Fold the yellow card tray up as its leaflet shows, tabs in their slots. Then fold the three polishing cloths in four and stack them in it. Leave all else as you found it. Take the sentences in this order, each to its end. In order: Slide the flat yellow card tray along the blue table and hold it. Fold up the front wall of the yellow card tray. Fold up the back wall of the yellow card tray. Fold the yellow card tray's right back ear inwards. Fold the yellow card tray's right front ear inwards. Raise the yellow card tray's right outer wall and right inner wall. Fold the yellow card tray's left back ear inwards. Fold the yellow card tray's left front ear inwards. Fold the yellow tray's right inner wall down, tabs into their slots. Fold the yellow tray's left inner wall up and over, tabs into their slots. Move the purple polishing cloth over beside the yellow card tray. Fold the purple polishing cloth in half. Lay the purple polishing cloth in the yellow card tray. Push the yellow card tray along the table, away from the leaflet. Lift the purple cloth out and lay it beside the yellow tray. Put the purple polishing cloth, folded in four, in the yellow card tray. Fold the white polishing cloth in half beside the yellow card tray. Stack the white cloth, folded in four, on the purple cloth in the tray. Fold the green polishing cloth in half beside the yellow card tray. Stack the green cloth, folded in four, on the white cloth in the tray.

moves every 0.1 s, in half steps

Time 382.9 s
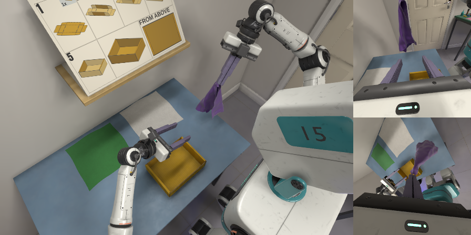C557 R543653389465588469594531485001e629635403 L509695359568543560567500425071e464687246

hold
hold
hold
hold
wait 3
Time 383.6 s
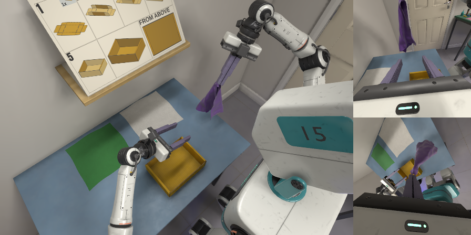C557 R543653389465588469594531485001e629635403 L509695359568543560567500425071e464687246

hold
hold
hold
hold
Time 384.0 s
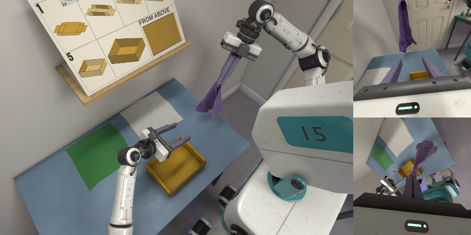C557 R543653389465588469594531485001e629635403 L509695359568543560567500425071e464687246

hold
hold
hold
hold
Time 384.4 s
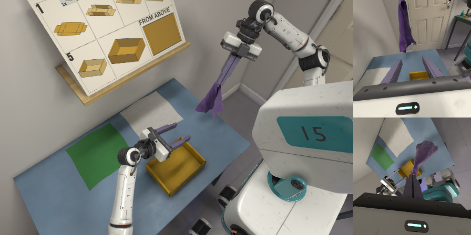C557 R543653389465588469594531485001e629635403 L509695359568543560567500425071e464687246

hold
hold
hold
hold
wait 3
